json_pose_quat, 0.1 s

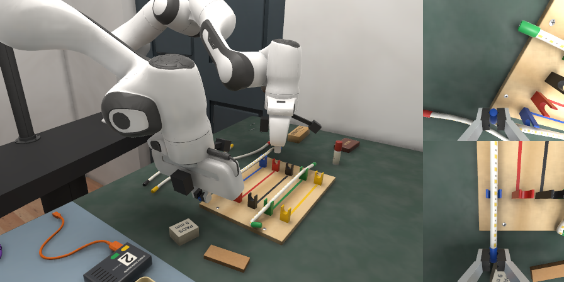R 737 -160 52, 5 21 -98, 99 -15 2, 9. L 794 162 46, 2 -7 -100, 27 -96 7, 9. Camera 1024 -620 397, -46 80 -38, 87 49 -1
{"right": {"position": [0.737, -0.160, 0.052], "rotation": [0.063, -0.752, -0.650, -0.087], "gripper": 0.009}, "left": {"position": [0.794, 0.162, 0.046], "rotation": [0.034, 0.990, 0.134, 0.005], "gripper": 0.009}}

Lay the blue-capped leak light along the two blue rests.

{"right": {"position": [0.737, -0.160, 0.044], "rotation": [0.062, -0.753, -0.650, -0.087], "gripper": 0.000}, "left": {"position": [0.794, 0.163, 0.037], "rotation": [0.034, 0.990, 0.134, 0.006], "gripper": 0.000}}
